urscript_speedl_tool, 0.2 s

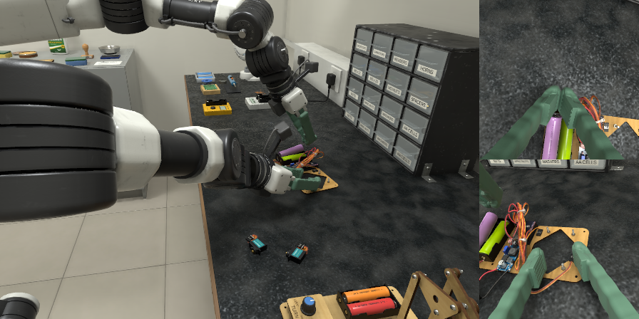R 147 396 637, 70 45 56, 63 0 -78, 34. L 181 364 789, 48 86 18, 35 0 -94, 0. Camera 421, 0 48 88, 100 0 0

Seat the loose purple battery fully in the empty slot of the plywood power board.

speedl(in_tool([0.000, 0.000, 0.000, 0.00, 0.00, 0.00]), a=5) # right
rq_move(185) # right
speedl(in_tool([-0.033, -0.003, -0.020, 0.00, 0.00, 0.00]), a=5) # left
rq_move(255) # left
